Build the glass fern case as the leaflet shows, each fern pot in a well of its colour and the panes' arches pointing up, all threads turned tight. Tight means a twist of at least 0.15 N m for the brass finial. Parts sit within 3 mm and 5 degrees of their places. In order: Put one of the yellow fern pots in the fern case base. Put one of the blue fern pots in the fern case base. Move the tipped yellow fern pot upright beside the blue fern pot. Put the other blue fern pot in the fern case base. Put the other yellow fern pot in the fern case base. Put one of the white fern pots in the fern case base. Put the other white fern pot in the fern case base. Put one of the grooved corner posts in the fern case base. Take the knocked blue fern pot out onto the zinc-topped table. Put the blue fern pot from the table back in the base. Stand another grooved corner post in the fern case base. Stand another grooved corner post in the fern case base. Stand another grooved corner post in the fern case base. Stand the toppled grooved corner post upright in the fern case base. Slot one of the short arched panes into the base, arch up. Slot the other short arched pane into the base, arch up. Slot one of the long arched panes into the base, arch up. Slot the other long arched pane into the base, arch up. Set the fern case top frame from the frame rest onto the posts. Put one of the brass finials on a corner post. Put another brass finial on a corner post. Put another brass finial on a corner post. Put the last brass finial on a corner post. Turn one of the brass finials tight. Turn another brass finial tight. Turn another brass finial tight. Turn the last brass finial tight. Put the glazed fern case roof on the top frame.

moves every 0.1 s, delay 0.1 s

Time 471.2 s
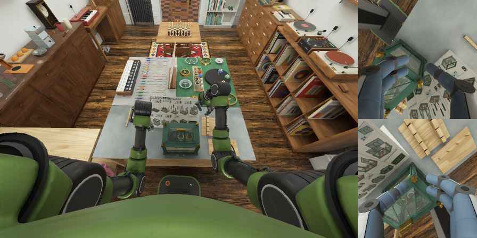C559 R538663361509599495579490439030t500476645i512523647m488523647e551649278 L449671338504599487447513584029t500524646i512477647m488477647e444656256

done
